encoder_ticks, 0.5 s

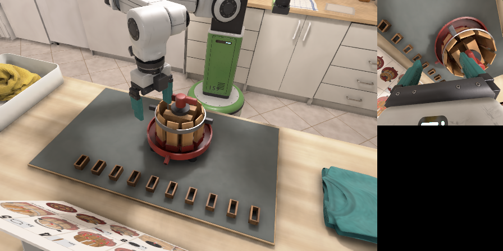R joints 63 97 -84 115 100 -92 -8, 809 -106 191, 0 0 -100, -88 48 0, 94. Torso joints 383. Base. Camera 1292 96 614, -71 -15 -69, -24 97 5
2762,3157,1095,3361,3181,998,1955,94,383,0,0,2048

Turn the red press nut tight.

2769,3158,1114,3499,3193,1002,1966,94,383,0,0,2048
